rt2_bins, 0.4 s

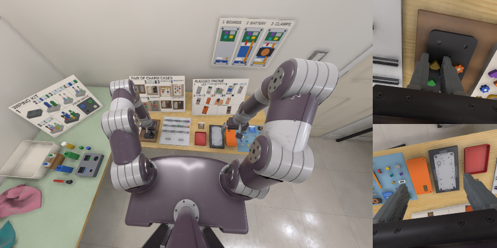R 336 -241 1050, 0 0 -100, 0 100 0, 94. L 405 293 843, 0 0 -100, 3 100 0, 23. Base. Camera 9 4 1711, 48 3 -88, 6 -100 0

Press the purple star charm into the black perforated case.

0 128 128 128 128 128 128 0 139 104 139 128 128 161 192 128 128 128
